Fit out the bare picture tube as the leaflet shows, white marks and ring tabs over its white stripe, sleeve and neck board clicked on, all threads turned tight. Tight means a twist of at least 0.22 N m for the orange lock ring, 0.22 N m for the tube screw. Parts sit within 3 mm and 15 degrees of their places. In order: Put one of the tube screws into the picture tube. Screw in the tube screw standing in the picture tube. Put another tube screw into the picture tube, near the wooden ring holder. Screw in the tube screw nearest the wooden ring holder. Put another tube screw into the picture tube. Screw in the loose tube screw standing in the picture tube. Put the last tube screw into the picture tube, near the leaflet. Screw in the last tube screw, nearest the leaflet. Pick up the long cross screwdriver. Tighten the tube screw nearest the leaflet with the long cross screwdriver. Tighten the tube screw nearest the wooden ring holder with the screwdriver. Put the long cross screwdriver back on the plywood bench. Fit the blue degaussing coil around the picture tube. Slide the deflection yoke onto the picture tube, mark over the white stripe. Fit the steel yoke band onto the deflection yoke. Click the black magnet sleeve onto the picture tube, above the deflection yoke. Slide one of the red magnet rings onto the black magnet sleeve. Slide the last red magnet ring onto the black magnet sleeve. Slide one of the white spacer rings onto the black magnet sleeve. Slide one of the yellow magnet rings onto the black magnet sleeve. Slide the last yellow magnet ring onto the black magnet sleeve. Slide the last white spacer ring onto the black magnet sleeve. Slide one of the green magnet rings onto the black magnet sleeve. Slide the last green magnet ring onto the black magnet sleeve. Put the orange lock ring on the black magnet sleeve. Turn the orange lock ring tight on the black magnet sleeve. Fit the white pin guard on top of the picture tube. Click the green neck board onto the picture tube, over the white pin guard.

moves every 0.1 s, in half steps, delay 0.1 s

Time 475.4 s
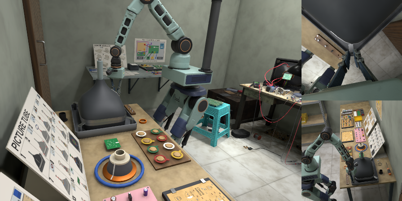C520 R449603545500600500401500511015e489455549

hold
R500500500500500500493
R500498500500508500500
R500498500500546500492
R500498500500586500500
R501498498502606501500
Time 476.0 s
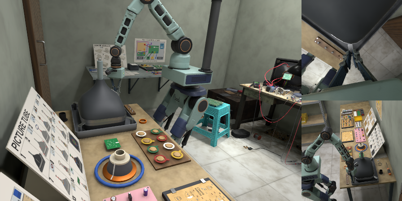C520 R449603545500600500403500525008e489455548

R501498498502608501500e513508453
R498498499500608500500
R498498499500608500500
R498498499500606500500
R500498500500608500500e515514454
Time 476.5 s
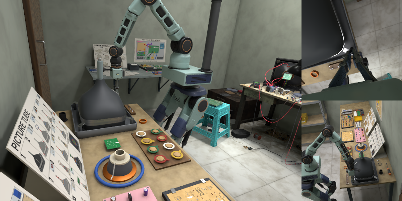C520 R449603545500600500472500596008e492457537

R500498500502608501500
R500498500503608499500
R500498500500608500500
R500498500500608500500
R500498500502608501500
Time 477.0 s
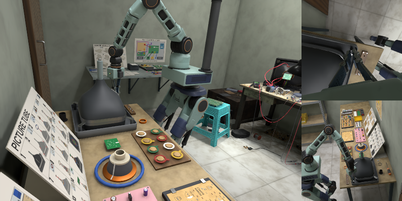C520 R449603545500600500568500573008e496461526

R500498500503608499500
R500498500501608498500e515526456
R500498500502608501500
R500498500502606501500
R500498500500600500500
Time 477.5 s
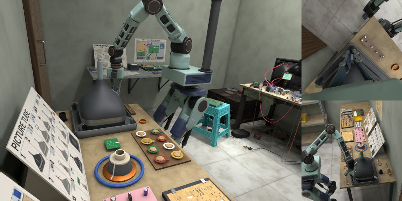C520 R449603545500600500598500479008e499468515

R500498500500564500500
hold
hold
hold
hold
hold
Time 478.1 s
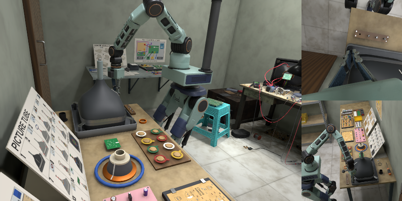C520 R449603545500600500577500436008e500470512

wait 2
R500496500500454500507e499492506
R500496500500408500500
R500496500500392500500
R500500500500392500500
R500502500500390500500
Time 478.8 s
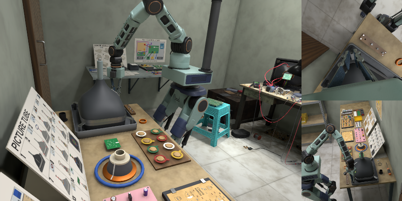C520 R449602545500600500599500485015e499467515

R500500500500390500500
R502498501498390499500e489480535
R502500501498390499500
R500500500500392500500
R500500500500392500500
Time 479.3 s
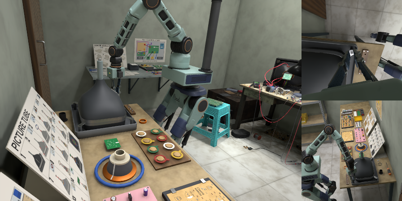C520 R449603545500600500562500579015e496461526

R500498500500392500500
R500500500500390500500
R500500500498392499500
R500500500498392499500
R499498502500392500500
